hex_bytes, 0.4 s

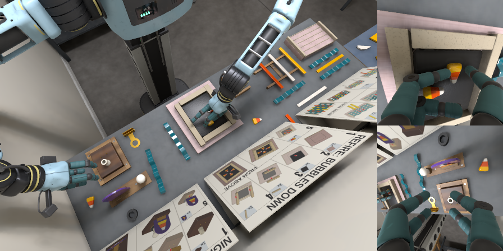R -308 567 33, 37 92 12, -88 38 -27, 35, tips 19 -25 131, 19 26 132, -19 25 131, -19 -25 131. L 91 714 279, -22 96 -16, -78 -27 -56, 27, tips 18 52 131, 19 9 117, -19 21 85, -19 92 115. Base. Camera 739, -1 95 31, 100 1 0

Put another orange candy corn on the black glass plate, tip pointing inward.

800800800800800800AE78008008008008008008008008008008008008EB6BD62E83E93D429C17800800800800800800800800800800800800800800800
